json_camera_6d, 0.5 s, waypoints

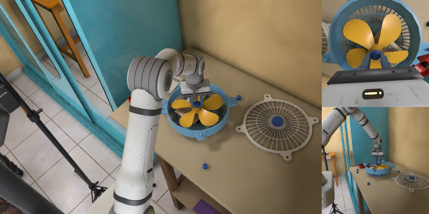R 151 -16 1259, 16 60 78, -99 10 12, 27. Camera 1095, -16 -61 -78
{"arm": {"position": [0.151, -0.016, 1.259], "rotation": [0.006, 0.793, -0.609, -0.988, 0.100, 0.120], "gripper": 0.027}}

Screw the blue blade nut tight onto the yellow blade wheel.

{"arm": {"position": [0.151, -0.017, 1.259], "rotation": [0.032, 0.790, -0.612, -0.987, 0.120, 0.104], "gripper": 0.042}}
